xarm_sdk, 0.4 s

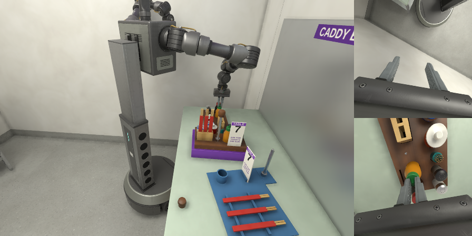R 429 -328 947, 0 0 -100, -69 72 0, 10. L 409 239 1284, 0 0 -100, -86 51 0, 60. Base. Camera -558 -967 1507, 57 64 -51, 75 -66 0
right.set_servo_cartesian([429.4, -328.2, 947.1, -180.0, -0.2, -136.0])
right.set_gripper_position(79)
left.set_servo_cartesian([408.7, 238.9, 1283.6, -179.9, -0.1, -120.4])
left.set_gripper_position(462)
base.move(0.0, 0.0, 0.0)

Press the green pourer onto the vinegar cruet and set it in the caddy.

right.set_servo_cartesian([428.8, -328.3, 947.0, -180.0, -0.2, -136.1])
right.set_gripper_position(195)
left.set_servo_cartesian([408.8, 239.0, 1283.8, -179.9, -0.1, -120.4])
